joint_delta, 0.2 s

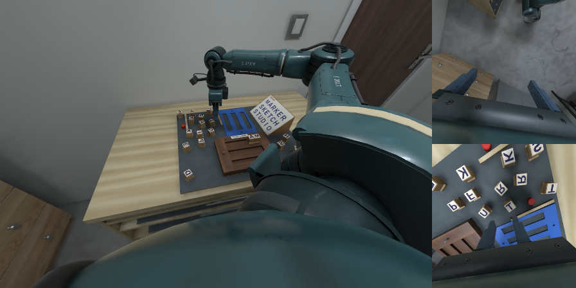R joints 110 73 -112 96 -85 86 -20, 441 -429 86, 0 0 -100, 66 -75 0, 36. L joints 101 89 -86 114 -84 102 -82, 349 431 147, 1 -1 -100, -95 30 -1, 110. Torso joints 365. Base. Head -46 46. Camera 85 -58 434, 48 -50 -72, -72 -69 0

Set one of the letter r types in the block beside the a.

R455389514350530473507500 B500500500 E501500
